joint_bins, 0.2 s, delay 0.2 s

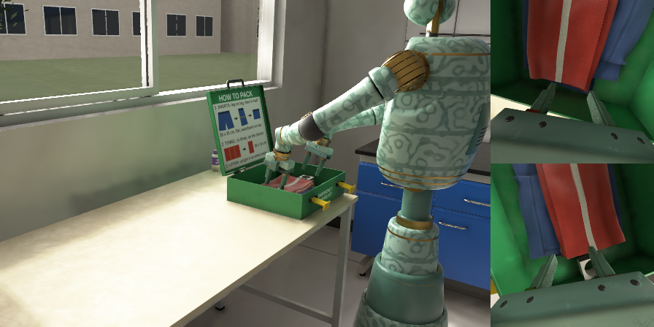R joints 43 29 -65 75 75 -68 -31, 499 -152 106, 21 27 -94, 98 -7 20, 60. L joints 52 17 -77 64 69 -77 -22, 520 116 101, 21 -4 -98, -97 6 -21, 60. Torso joints 522. Base. Camera -403 1665 684, 55 -79 -27, -82 -57 3

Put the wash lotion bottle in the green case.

131 135 129 145 131 121 135 138 132 136 129 150 132 113 147 139 128 128 128 128
